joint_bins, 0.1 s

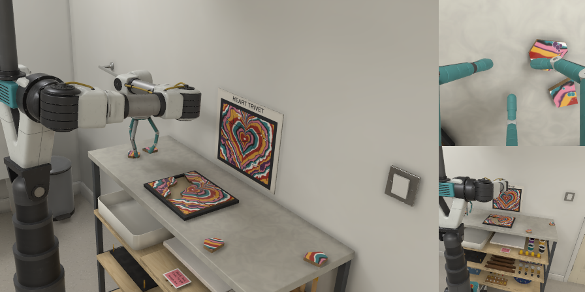R joints 85 14 -93 105 84 -88 63, 499 89 46, -1 -1 -100, 88 47 -1, 62, tips 0 -38 200, 32 19 200, -32 19 200. Torso joints 389. Base. Camera -524 -1295 792, 68 63 -38, 70 -71 6

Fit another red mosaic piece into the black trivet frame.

128 124 129 123 128 127 130 90 128 128 128 128 128 128 128 128 128 128 128 128 128
